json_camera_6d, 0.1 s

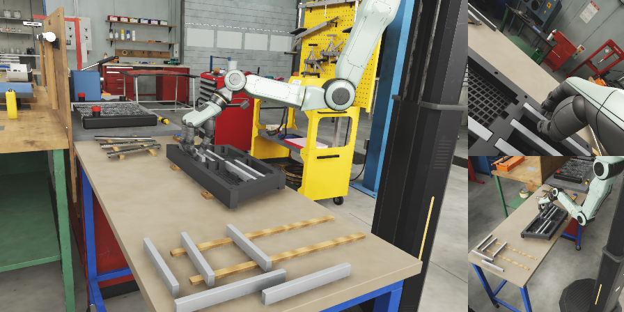R -123 -15 1192, -13 95 28, -85 4 -52, 7, tips 20 41 148, 31 67 150, 8 67 150, -13 51 67. Base. Camera 398, 5 -96 -28
{"arm": {"position": [-0.123, -0.015, 1.192], "rotation": [0.507, 0.306, -0.806, -0.852, 0.036, -0.522], "gripper": 0.007, "thumb": [0.020, 0.041, 0.148], "index": [0.031, 0.067, 0.150], "middle": [0.008, 0.067, 0.150], "ring": [-0.013, 0.051, 0.067]}, "base": [0.000, 0.000, 0.000]}

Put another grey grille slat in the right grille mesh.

{"arm": {"position": [-0.123, -0.016, 1.192], "rotation": [0.507, 0.306, -0.806, -0.852, 0.036, -0.522], "gripper": 0.000, "thumb": [0.020, 0.040, 0.148], "index": [0.031, 0.066, 0.150], "middle": [0.008, 0.066, 0.150], "ring": [-0.013, 0.051, 0.067]}, "base": [0.000, 0.000, 0.000]}
